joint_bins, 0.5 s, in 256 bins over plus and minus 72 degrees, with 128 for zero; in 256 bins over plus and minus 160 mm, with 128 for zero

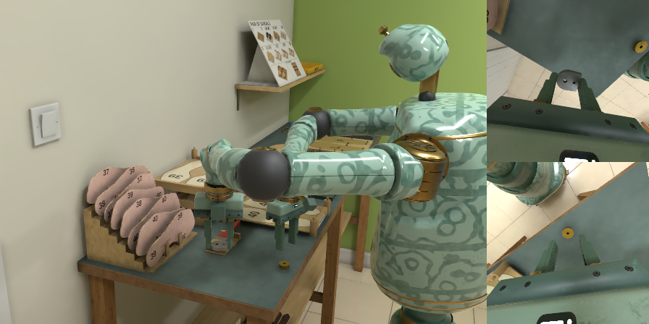R joints 93 -6 -98 92 117 -98 -31, 354 106 77, -1 0 -100, 35 94 0, 41. L joints 105 48 -107 104 121 -93 15, 479 242 111, 0 0 -100, -93 -37 0, 39. Torso joints 333. Base. Camera 18 1200 645, 37 -88 -30, -92 -39 2

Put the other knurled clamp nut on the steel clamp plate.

117 128 123 123 115 134 124 94 128 128 128 128 128 128 128 0 128 128 128 128
